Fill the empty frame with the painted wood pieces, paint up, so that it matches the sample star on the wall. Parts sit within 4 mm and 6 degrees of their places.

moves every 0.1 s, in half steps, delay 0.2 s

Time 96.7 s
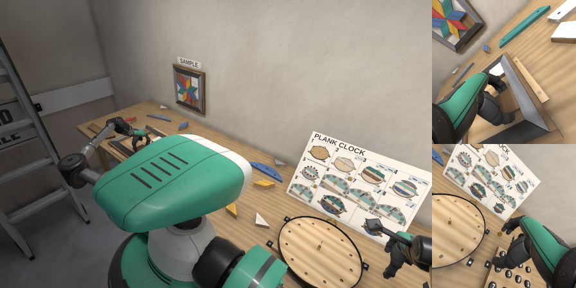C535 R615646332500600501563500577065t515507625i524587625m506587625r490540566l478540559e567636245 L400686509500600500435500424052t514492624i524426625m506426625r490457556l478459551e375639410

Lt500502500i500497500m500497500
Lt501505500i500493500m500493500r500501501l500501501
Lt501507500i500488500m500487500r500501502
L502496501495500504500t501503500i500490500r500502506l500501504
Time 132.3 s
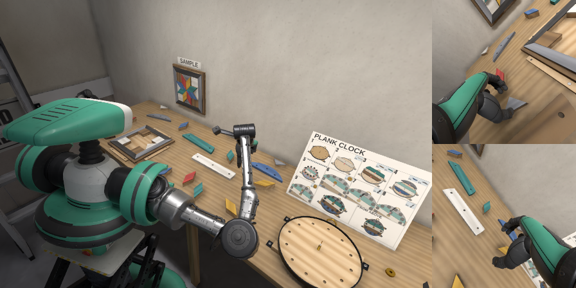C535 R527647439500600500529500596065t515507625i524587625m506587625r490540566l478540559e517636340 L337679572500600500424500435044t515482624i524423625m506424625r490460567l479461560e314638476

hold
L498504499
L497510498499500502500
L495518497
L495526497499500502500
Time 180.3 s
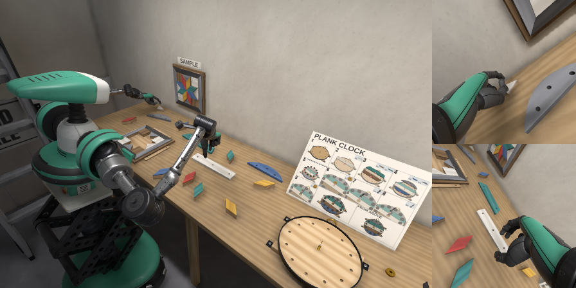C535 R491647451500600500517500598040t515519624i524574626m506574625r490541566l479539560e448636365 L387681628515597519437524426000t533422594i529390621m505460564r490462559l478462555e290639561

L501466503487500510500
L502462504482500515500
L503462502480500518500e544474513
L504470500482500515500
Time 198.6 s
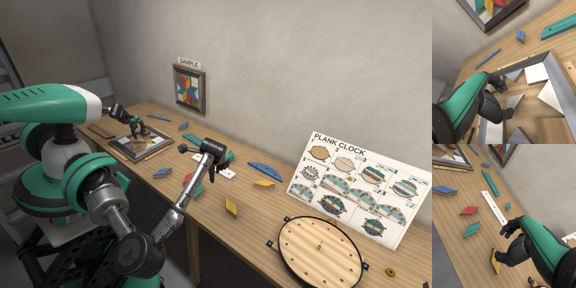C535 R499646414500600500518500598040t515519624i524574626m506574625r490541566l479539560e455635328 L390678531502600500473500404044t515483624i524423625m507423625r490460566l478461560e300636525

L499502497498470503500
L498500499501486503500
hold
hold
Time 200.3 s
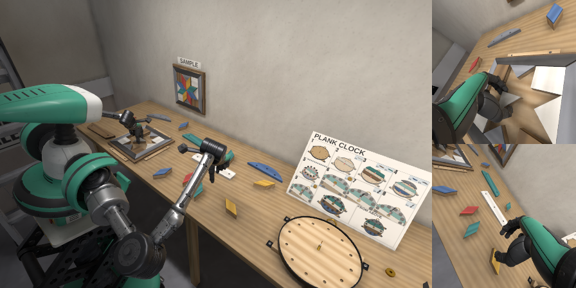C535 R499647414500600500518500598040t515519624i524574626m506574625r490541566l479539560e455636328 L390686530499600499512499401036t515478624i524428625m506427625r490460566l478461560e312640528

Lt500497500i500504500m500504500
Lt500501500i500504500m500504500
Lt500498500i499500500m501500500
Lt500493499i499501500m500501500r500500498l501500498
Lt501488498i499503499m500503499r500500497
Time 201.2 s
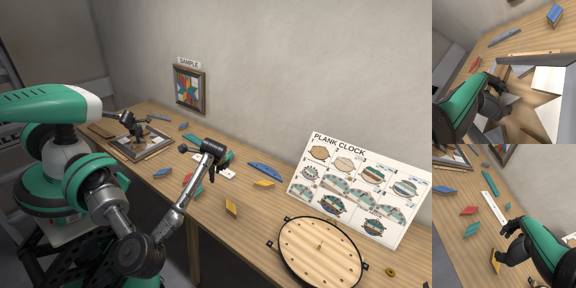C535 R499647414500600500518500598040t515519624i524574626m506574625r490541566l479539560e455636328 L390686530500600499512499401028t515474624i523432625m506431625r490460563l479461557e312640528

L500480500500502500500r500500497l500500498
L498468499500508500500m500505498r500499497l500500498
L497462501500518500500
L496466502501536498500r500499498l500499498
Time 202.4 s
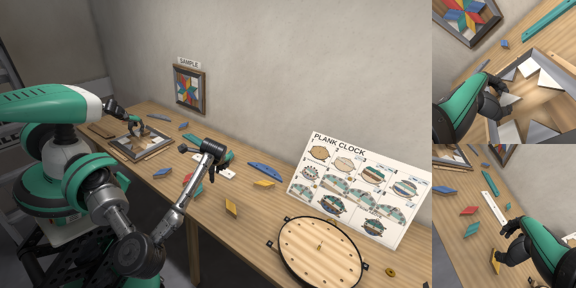C535 R499647414500600500518500598040t515519624i524574626m506574625r490541566l479539560e455636328 L387677533499600500430499428027t515475624i524433626m506432625r490458556l478459551e288635520

L492502509499582497500
L491506511498582499500
L491508511498582499500
L492508509498582499500
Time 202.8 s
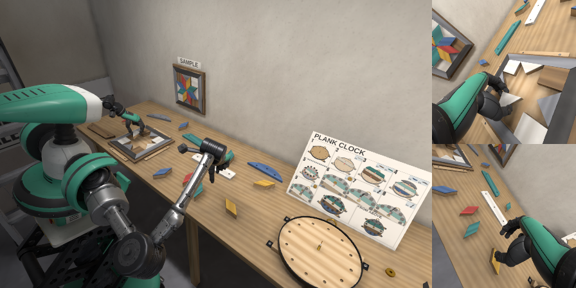C535 R499647414500600500518500598040t515519624i524574626m506574625r490541566l479539560e455636328 L386677535499600501402499479027t515475624i524433626m506432625r490457556l478459551e280635515

L492508509501580498500e530502521
L493506507501576498500
L493504507500568500500
L495504504500550500500
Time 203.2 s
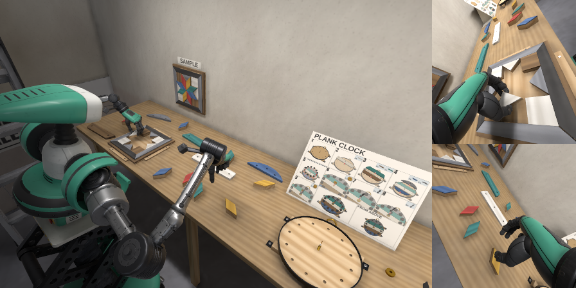C535 R499647414500600500518500598040t515519624i524574626m506574625r490541566l479539560e455636328 L384679537500600501407500536027t515475624i524433626m506432625r490457556l478459551e284636518

L496504502500532500500
L497502501500516500500
hold
hold
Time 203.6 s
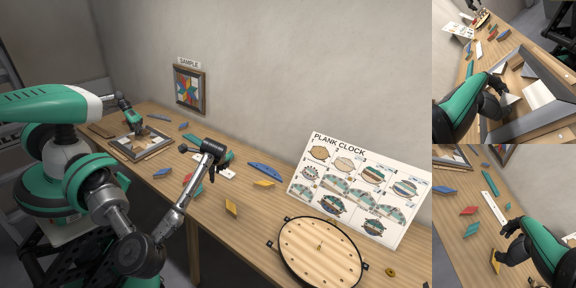C535 R499647414500600500518500598040t515519624i524574626m506574625r490541566l479539560e455636328 L383680537500600500423500564027t515475624i524433626m506432625r490457556l478459551e291637522

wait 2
L496502502501498503500
L495504504501498506500
L496504502500498504500
L500506500
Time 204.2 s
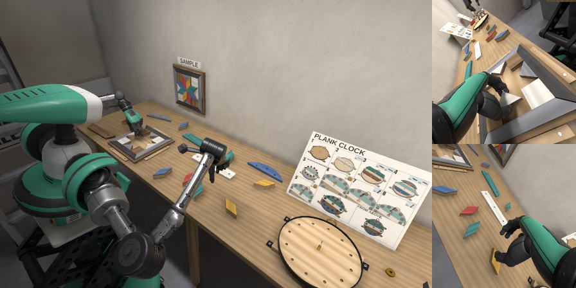C535 R499647414500600500518500598040t515519624i524574626m506574625r490541566l479539560e455636328 L382680538499600500423499564027t515475624i524433626m506432625r490457556l478459551e292637522

L500514500
L500520500
L499522502
L499518502t502488497i498506498m500504499l500499500
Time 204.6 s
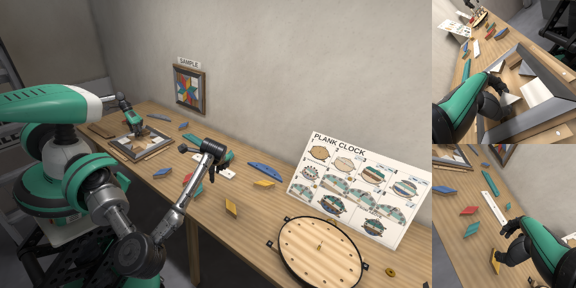C535 R499647414500600500518500598040t515519624i524574626m506574625r490541566l479539560e455636328 L382682538497600500423498564027t515475624i524433626m506432625r490457556l478459551e292638522

L500512500
L498508499
L498504499
hold
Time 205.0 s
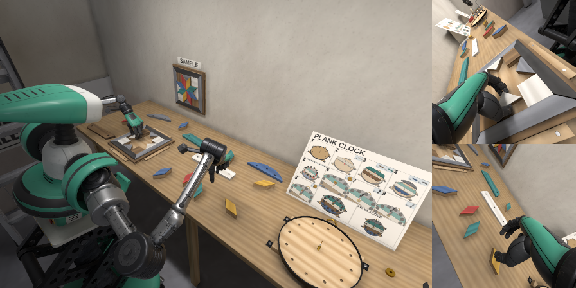C535 R499647414500600500518500598040t515519624i524574626m506574625r490541566l479539560e455636328 L382686538497600500423498564027t516474624i524432625m506432625r490457556l478458551e292639522

hold
L501500498t500492498i499505499m500504499
Lt500497500i500502500m500501500
L500502500t500501500i500499500m500499500
Lt500501500i500499500
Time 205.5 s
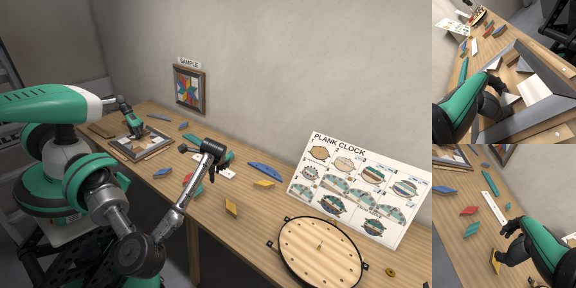C535 R499647414500600500518500598040t515519624i524574626m506574625r490541566l479539560e455636328 L382686538498600500423498564028t516475624i524432625m506432625r490457556l478458551e292639522

Lt500501500i500498500m500498500
L500500500t500502500i500497500m500497500
Lt500504500i500495500m500495500r500501501l500501501
L501496498504500505500r500501502l500500503
L503492495515500514500t499503500r500502506l500501504
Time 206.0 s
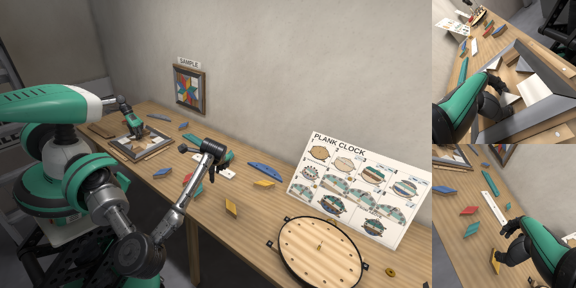C535 R499647414500600500518500598040t515519624i524574626m506574625r490541566l479539560e455636328 L382687538497600500423498564034t516477625i524429626m506428625r490457556l478458551e292639522

L504488493521500523500r500501504l501502506
L503490495524500526500r500502506
L500492500520500521500r500501505l500500502
L490496508512500512500r500501503l500500502
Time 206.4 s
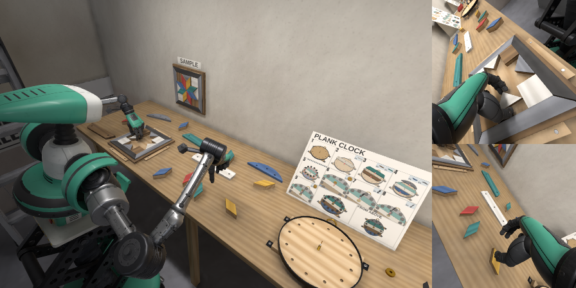C535 R499646414500600500518500598040t515519624i524574626m506574625r490541566l479539560e455636328 L382685538486598511424483563041t515481625i524425626m506425625r490459561l478460557e294638523

L481498516r500500502
L477498519
L478498517l501501501
L484500514
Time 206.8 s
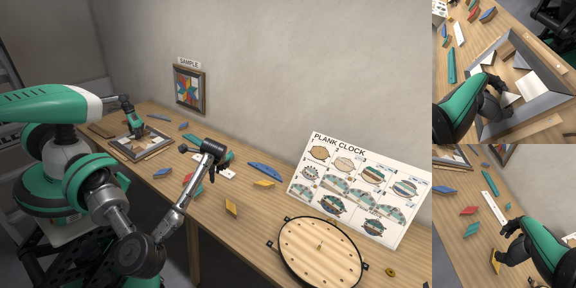C535 R499647414500600500518500598040t515519624i524574626m506574625r490541566l479539560e455636328 L379684540479596518426472561041t515481625i524425626m506425625r490460566l478460559e296637524

hold
L501498498
L505490496i500501500e502490501
L505478496
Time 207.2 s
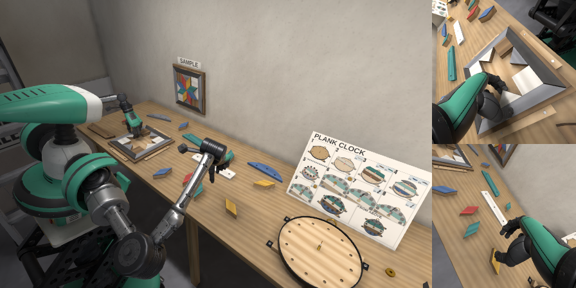C535 R499647414500600500518500598040t515519624i524574626m506574625r490541566l479539560e455636328 L377684542479596517426473561041t515481625i524425626m506425625r490460566l479461560e294637523

L501474498
L501484498
L500494500
hold
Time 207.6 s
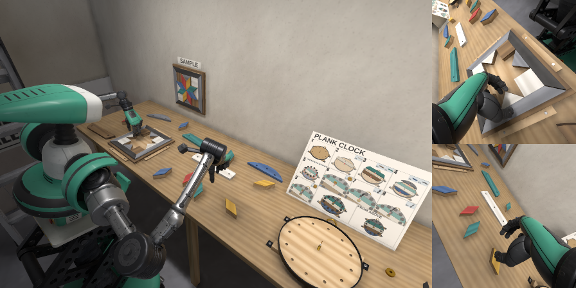C535 R499647414500600500518500598040t515519624i524574626m506574625r490541566l479539560e455636328 L377680541479596518426473561041t515481625i524426626m506425625r490460566l479461560e295635523

hold
L500494500
L498486499498500499500
L497476501494500491500
L496468502486500484500
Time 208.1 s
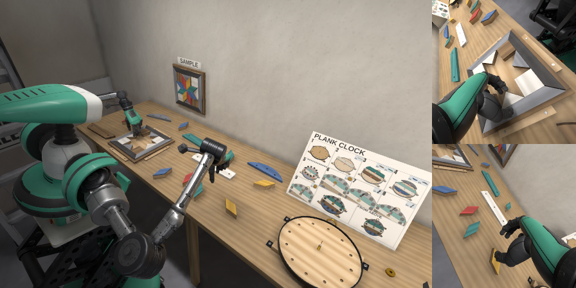C535 R499647414500600500518500598040t515519624i524574626m506574625r490541566l479539560e455636328 L378680542479596517426473561041t515481625i524426626m506425625r490460566l479461560e295635523

L495466504482500480500
L496466502481500477500
L498476503483500478500
L499484502486500484500
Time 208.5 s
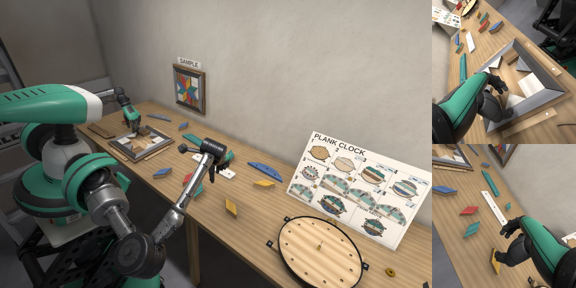C535 R499647414500600500518500598040t515519624i524574626m506574625r490541566l479539560e455636328 L377674541488599510424485563041t515481625i524426626m506425625r490460566l479461560e292635522

L499492502493500493500
hold
hold
hold
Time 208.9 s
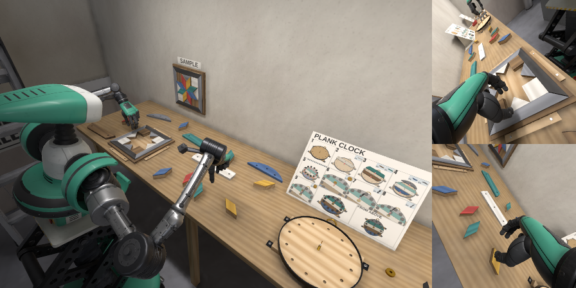C535 R499646414500600500518500598040t515519624i524574626m506574625r490541566l479539560e455636328 L377670542500600500423500564041t515481625i524426626m506425625r490460566l479461560e290635521

Lt500501500i500498500m500501500
Lt500507501i498491501m500511495
Lt500518501i496482501m499524479
Lt500523500i493476499m500529459
Lt500522498i494479497m501518461
Lt500514497i495488497m501505478
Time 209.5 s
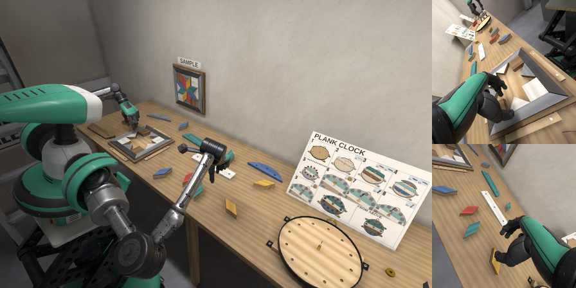C535 R499647414500600500518500598040t515519624i524574626m506574625r490541566l479539560e455636328 L377670542499600500423499564047t515489626i522415627m505439617r490460566l479461560e290635521

Lm500502492
Lm500500495
hold
L496500507t500496501i500501500
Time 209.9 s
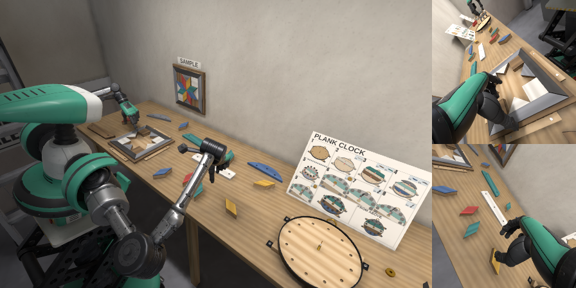C535 R499647414500600500518500598040t515519624i524574626m506574625r490541566l479539560e455636328 L377670542499600500423499564070t515511623i515395624m506457579r490460566l479461560e290635521

L490502520500498500500t500497501i500503501
L482504541498494499500t500491501i500504501
L474504566500492500500i500505501
L463506590500490500500t500489500i500508500
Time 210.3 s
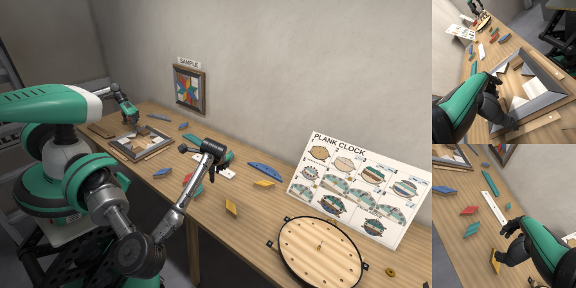C535 R499647414500600500518500598040t515519624i524574626m506574625r490541566l479539560e455636328 L377670543500600500422500563067t515509624i515398625m506457575r490460566l479461560e290635521

L457510605501488498500t500489500i500506499
L454514613500486500500t500488500i500505498e531496514
L453518614502488501500t500495500i500507499
L456518609502488501500t500496500i500510500
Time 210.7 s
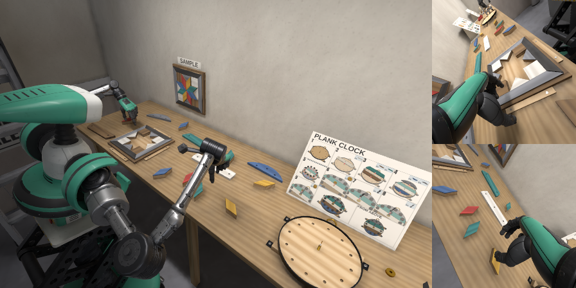C535 R499647414500600500518500598040t515519624i524574626m506574625r490541566l479539560e455636328 L370672561500600499418501557049t515497624i515409626m506457575r490460566l479461560e293636522

L459520597502488501500t500496500i500506500
L469516577502492501500i500504500
L479512553502494501500t500501500i500501500
L489506529t500497500i500506500m500500499r500500499l500500499
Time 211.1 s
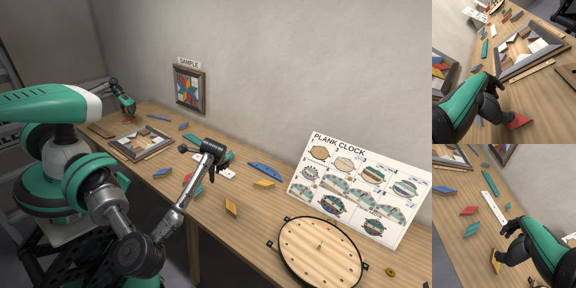C535 R499647414500600500518500598040t515519624i524574626m506574625r490541566l479539560e455636328 L360676583501600499413501550037t515489624i515418625m506457575r490460566l479461560e303636526

L495500511t500499500i500501500r499500500
Lt500497500i500503500r499500500
L500500500502500501500t500499500i500498500r500500501
L500500500
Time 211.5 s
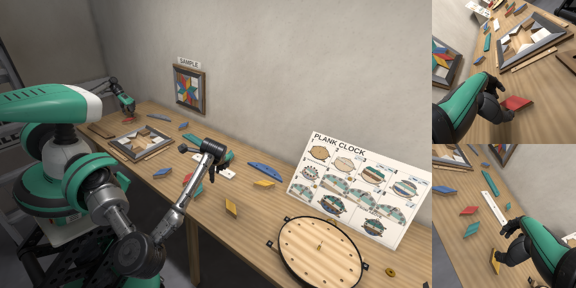C535 R499647414500600500518500598040t515519624i524574626m506574625r490541566l479539560e455636328 L357677590500600499412501547032t515487624i515422625m506457574r490460566l479461559e311636528

hold
hold
L499504502
L497510501l500500501
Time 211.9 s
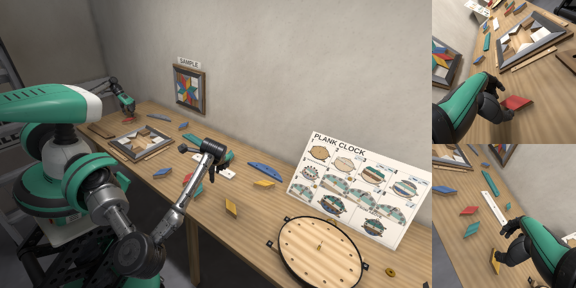C535 R499647414500600500518500598040t515519624i524574626m506574625r490541566l479539560e455636328 L357677590500600500412500547032t515486624i515421625m506457574r490460567l479461559e311636528

L497518501501500503500
L496524502
L497528501r500500499
L497528501500498500500t500497500i500503500
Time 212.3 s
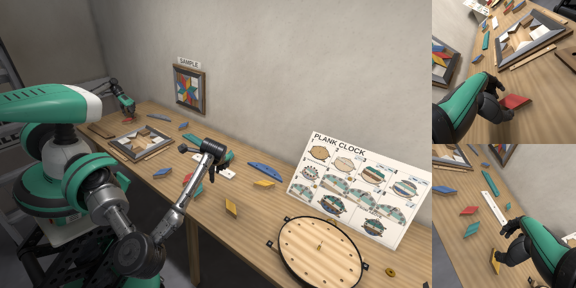C535 R499647414500600500518500598040t515519624i524574626m506574625r490541566l479539560e455636328 L356680591499600500412499547032t515486624i515420625m506457574r490460567l478461560e311636528

L498520499t500495500i500505500
L498512499i500505500
L500506500t500496500i500505500
Lt500496500i500505500m500500501
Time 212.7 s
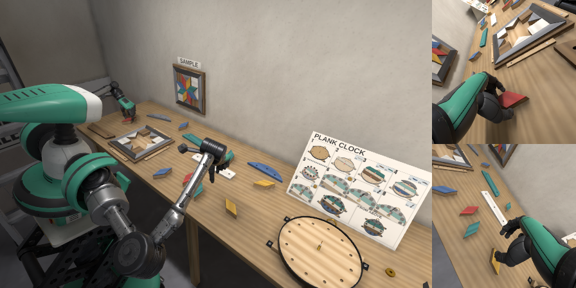C535 R499647414500600500518500598040t515519624i524574626m506574625r490541566l479539560e455636328 L356685591499600500412499547027t515482624i515424625m506457574r490460566l478461560e310638528

Lt500496500i500505500
Lt500495500i500502500
Lt500497499i500504499m500499500l501500499
Lt501493498i501508498m500500498r500499498l501499498
Lt501489497i501512497m500500497r500500497l501500497
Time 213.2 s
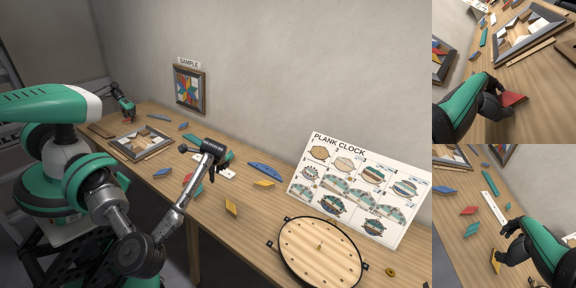C535 R499647414500600500518500598040t515519624i524574626m506574625r490541566l479539560e455636328 L356686591499600500411499547021t515479625i515428626m506457574r490460566l478461560e310639528

Lt501489498i501511498m500500497r500500497l501500497
Lt501489498m500500497r500500497
Lm500500497r500500497l500500498
L498496499m500500497r500500497l500500498
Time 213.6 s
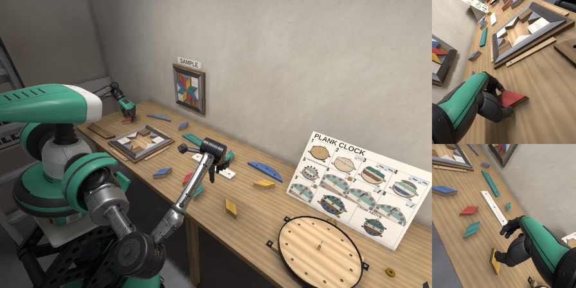C535 R499647414500600500518500598040t515519624i524574626m506574625r490541566l479539560e455636328 L356686591499600500412499547020t515478624i515429625m506457571r490460563l479461557e310639528

L500488500
L500478500m500500497r500499497l500499498
L502462497
L505450491500498500500m500500497l500499498e488480497
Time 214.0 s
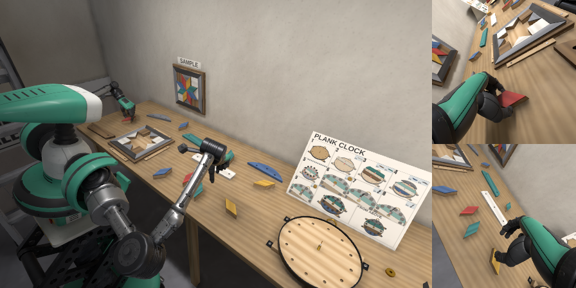C535 R499646414500600500518500598040t515519624i524574626m506574625r490541566l479539560e455636328 L356684591499600500412499547020t515478624i515429625m506457568r490460560l479461554e310638528

L519444477500492500500m500499497r500499498l500499498e466482491
L536450456500486500500e447486486
L557460430500478500500
L572472410498470499500t500489498m500499499r499498499l500499499
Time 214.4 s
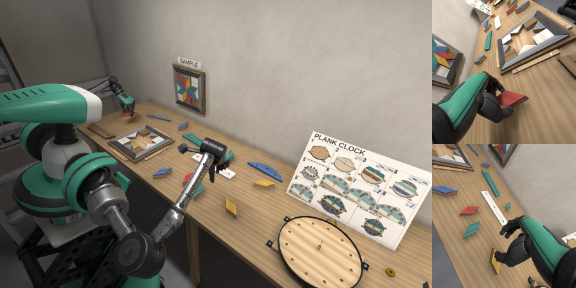C535 R499647414500600500518500598040t515519624i524574626m506574625r490541566l479539560e455636328 L359674588499600500410499543021t515478624i515429625m506456564r490459557l478459552e307635528

L581482399499466497500
L583494396499466497500
L584506397499466497500
L583516399499466497500e482496491
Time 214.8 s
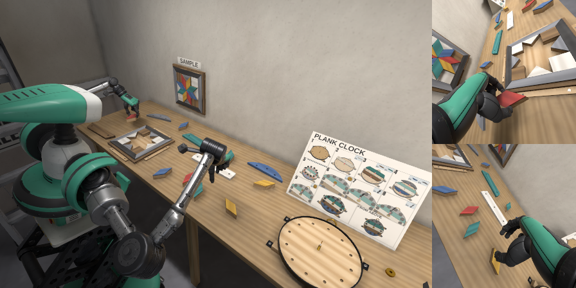C535 R499647414500600500518500598040t515519624i524574626m506574625r490541566l479539560e455636328 L374669569499600501403498523021t515478624i515429625m506455562r490457556l478458551e294635523

L577522404498468499500
L568522415498472499500
L552518438499480497500
L532512459499486497500
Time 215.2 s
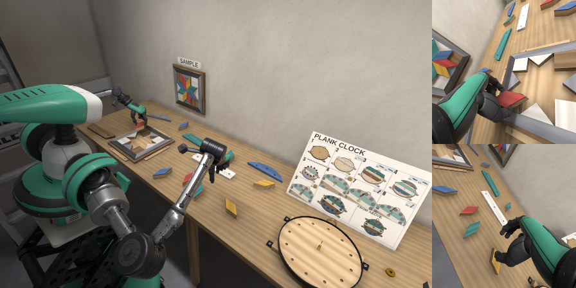C535 R499647414500600500518500598040t515519624i524574626m506574625r490541566l479539560e455636328 L391673549499600500400499500021t514478624i515429625m506455562r490457556l478458551e290634521

L514504481
hold
L500500500
L500500500
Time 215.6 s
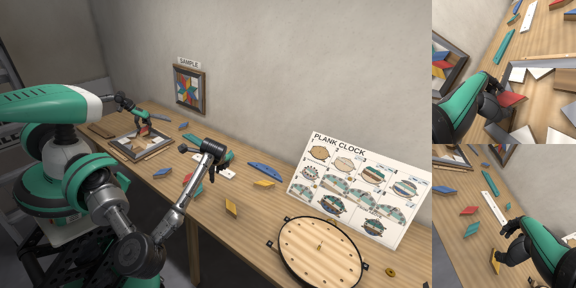C535 R499646414500600500518500598040t515519624i524574626m506574625r490541566l479539560e455636328 L397675542500600500400500492021t514478624i515429625m506455562r490457556l478458551e292635522

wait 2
L500502496
L500506493501498498500
L499508494
L498510499
L500514500
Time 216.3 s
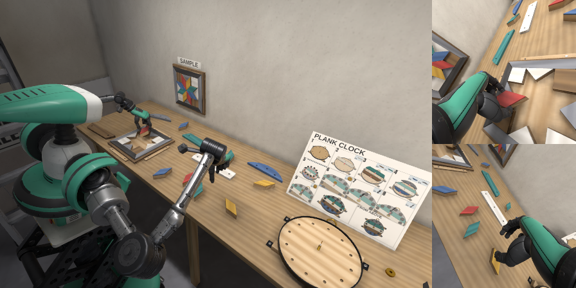C535 R499647414500600500518500598040t515519624i524574626m506574625r490541566l479539560e455636328 L397676541501600500400501491021t514478624i515429625m506455562r490457556l478458551e292635522

L500516500
L500518500
L499520502
L500518504
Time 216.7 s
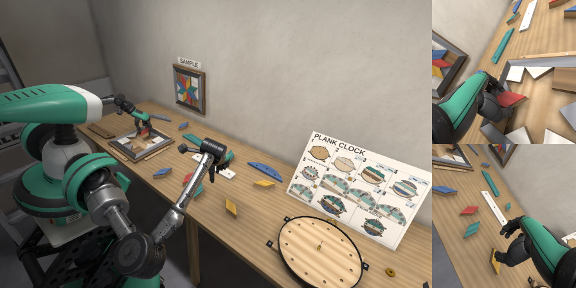C535 R499647414500600500518500598040t515519624i524574626m506574625r490541566l479539560e455636328 L397679541501600500400501491021t514478624i515429625m506455562r490457556l478458551e291636522

L502514508
L500508507
L501502503
hold
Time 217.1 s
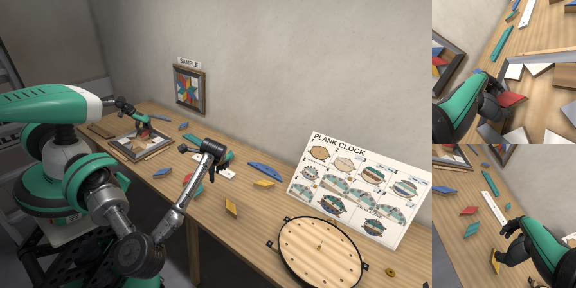C535 R499646414500600500518500598040t515519624i524574626m506574625r490541566l479539560e455636328 L397682542501600500400501491021t514478624i515429625m506455562r490457556l478458551e291637522

hold
L500500500t501492499i501508499
L500502500t500497500i500503500
Lt500501500i500499500
Lt500501500
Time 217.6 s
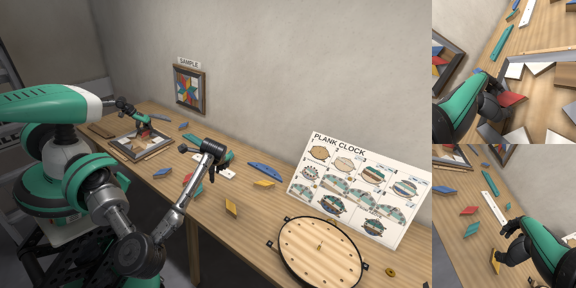C535 R499647414500600500518500598040t515519624i524574626m506574625r490541566l479539560e455636328 L397683542501600500400501491021t515478624i515429625m506455562r490457556l478458551e292637522

Lt500502500i500498500
Lt500502500i500498500
Lt500503500i500496500
Li500496500
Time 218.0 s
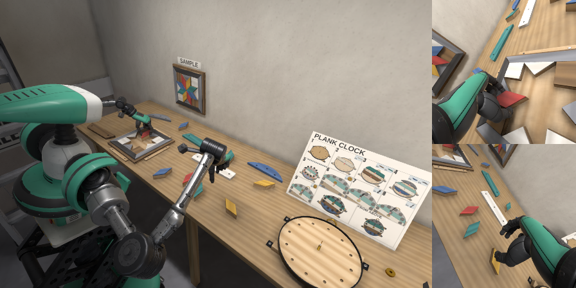C535 R499647414500600500518500598040t515519624i524574626m506574625r490541566l479539560e455636328 L397683542501600500400501491024t514480624i515427625m506455562r490457556l478458551e292637522

hold
L500496500i500499500
L501488498
L505478489500502500500m500501503r500501502l500501501
